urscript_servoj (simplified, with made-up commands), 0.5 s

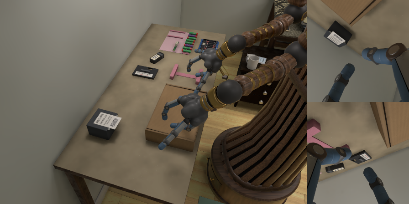R joints -25 -22 -8 113 -37 -69 41, 474 -136 939, 59 -24 -77, 80 4 60, 40, tips 0 -30 179, 143 -2 160, 0 30 179, -146 0 157. L joints 86 -23 -54 113 17 -72 -62, 631 277 1015, 66 -18 -73, -67 29 -68, 26, tips 0 24 178, 143 0 161, 0 -22 177, -146 0 158. Torso joints 644. Base. Camera 692 925 1776, 0 -71 -71, -100 1 -1
right: servoj([-0.4330, -0.3894, -0.1454, 1.9705, -0.6506, -1.2035, 0.7171])
right: rq_move(203)
right: set_thumb([0.000, -0.030, 0.179])
right: set_index([0.143, -0.002, 0.160])
right: set_middle([0.000, 0.030, 0.179])
right: set_ring([-0.146, 0.000, 0.157])
left: servoj([1.5022, -0.3954, -0.9429, 1.9656, 0.2913, -1.2536, -1.0754])
left: rq_move(221)
left: set_thumb([0.000, 0.024, 0.178])
left: set_index([0.143, 0.000, 0.161])
left: set_middle([0.000, -0.022, 0.177])
left: set_ring([-0.146, 0.000, 0.158])
set_torso([0.644])
set_base([0.000, 0.000, 0.0000])

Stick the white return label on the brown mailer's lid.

right: servoj([-0.4211, -0.5031, -0.0907, 2.1337, -0.5741, -1.1683, 0.6723])
right: set_index([0.146, 0.000, 0.158])
left: servoj([1.6546, -0.2560, -1.2802, 1.7820, 0.2706, -1.1427, -0.8672])
left: rq_move(216)
left: set_thumb([0.000, 0.024, 0.179])
left: set_index([0.147, 0.000, 0.157])
left: set_middle([0.000, -0.025, 0.178])
set_base([0.000, 0.000, 0.0002])
